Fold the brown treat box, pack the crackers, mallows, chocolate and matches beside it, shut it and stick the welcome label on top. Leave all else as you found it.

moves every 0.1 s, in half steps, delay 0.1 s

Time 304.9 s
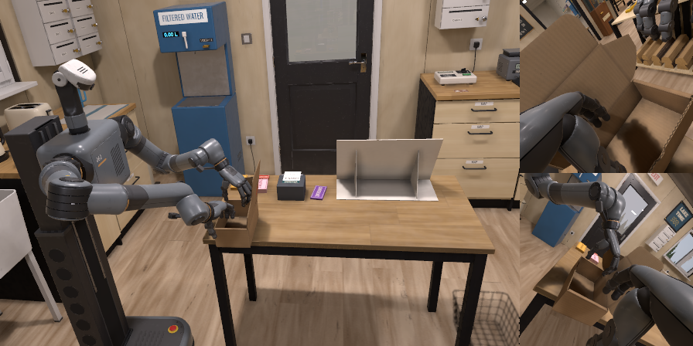C526 R448693543511596527535471589070t517503624i527589625m506590625r484590621e381609455 L459701600496600501412496546070t517497624i527410625m506410625r484410621e375684665

L500500500
hold
hold
L498498499
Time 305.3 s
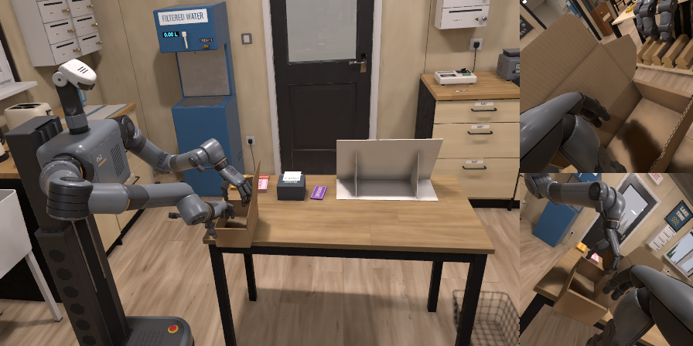C526 R448693543511596527535471589070t517503624i527589625m506590625r484590621e381609455 L459701601497600501411496546070t517497624i527410625m506410625r484410621e375684665

L497498500
L497498500
hold
hold
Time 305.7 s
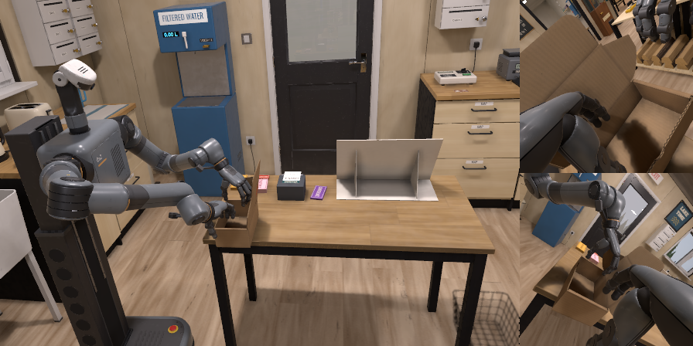C526 R448693543511596527535471589070t517503624i527589625m506590625r484590621e381609455 L459701600497600501412496546070t517497624i527410625m506410625r484410621e375684665

L500522503
L501546506
L499562504
L499570502
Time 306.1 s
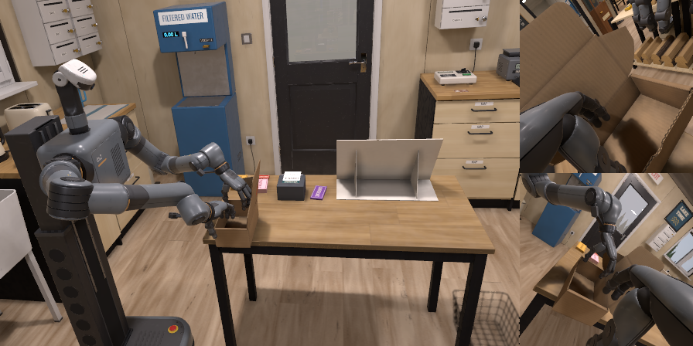C526 R448693543511596527535471589070t517503624i527589625m506590625r484590621e381609455 L459707601496600501412496546070t517497624i527410625m506410625r484410621e373685665

L499574502
L499570502
L500554500
L500534500
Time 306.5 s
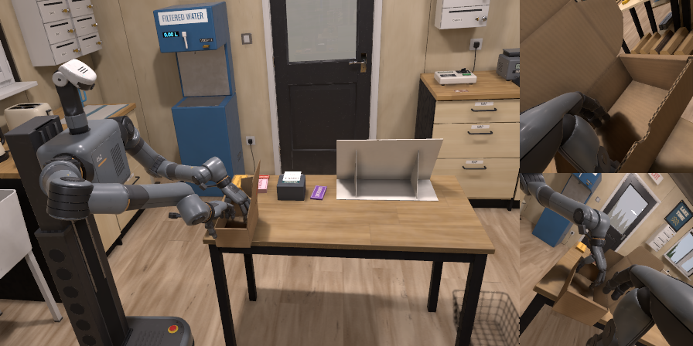C526 R448693543511596527535471589070t517503624i527589625m506590625r484590621e381609455 L459722602496600502412496547070t517497624i527410625m506410625r484410621e368687664

L500516500
hold
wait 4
L500498503
hold
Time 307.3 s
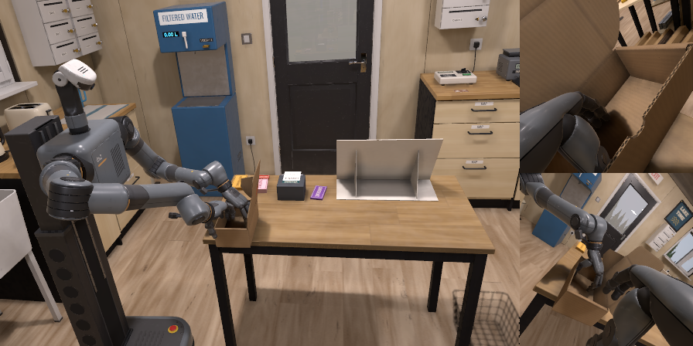C526 R448693543511596527535471589070t517503624i527589625m506590625r484590621e381609455 L459725601496600501412496547070t517497624i527410625m506410625r484410621e366688664

hold
hold
L500506500
L500518500
L500522500
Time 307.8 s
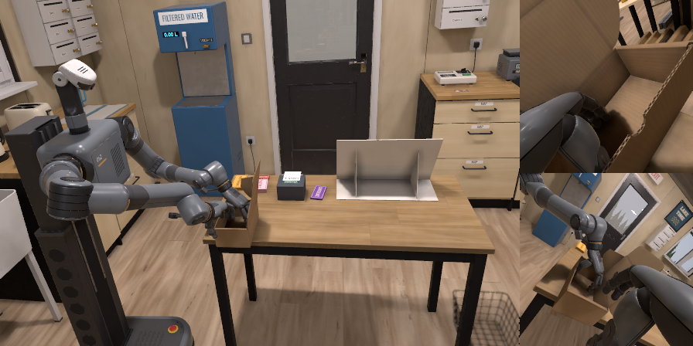C526 R448693543511596527535471589070t517503624i527589625m506590625r484590621e381609455 L459726602497600501412496546070t517497624i527410625m506410625r484410621e366687664

L497520500m500499500
L499522502
L499520502
Lm500498501
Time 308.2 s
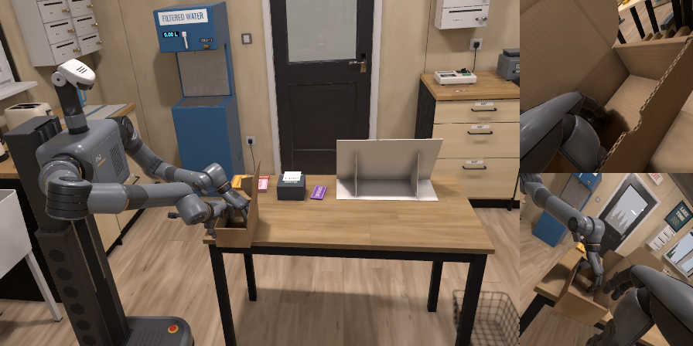C526 R447692543511596527535471589070t517503624i527589625m506590625r484590621e381609455 L459727602499600500411499546069t517497624i527411625m506412624r484410621e365688663

Lm500497501
Li500499500
L499520502
Re494522492 L499522502m500496501
Re483536483
Re484546484 Lm500495502
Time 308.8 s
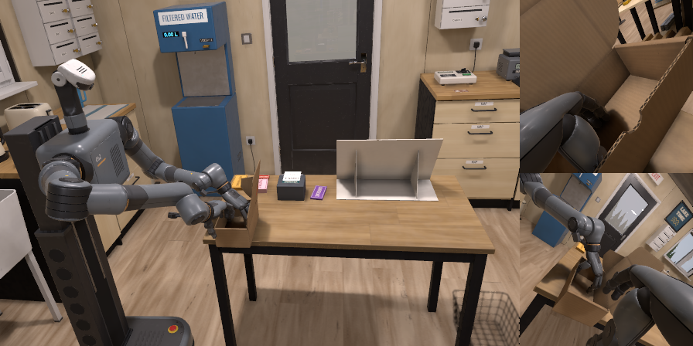C526 R447692543511596527535471589070t517503624i527589625m506590625r484590621e381611454 L459727602500600500411500547069t517497624i527411625m506412624r484410621e365688663

Re482546485 Li500498500
Re479548485 L499524502
R504502498e482552487 Lm500494502
Re481554492 Le504502495
